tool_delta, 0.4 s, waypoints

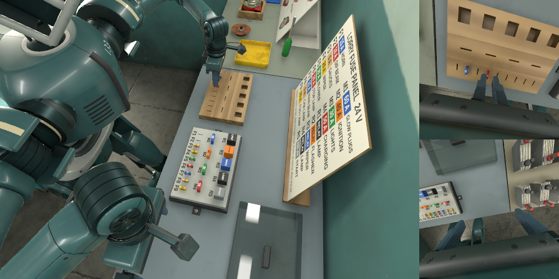R -110 475 109, 1 100 0, -21 0 -98, 110. L 14 666 730, 0 100 0, -23 0 -97, 14. Base. Camera 726, -1 82 57, 100 2 0

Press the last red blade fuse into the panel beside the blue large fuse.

R500500501 L500496507501500500500 B500500500
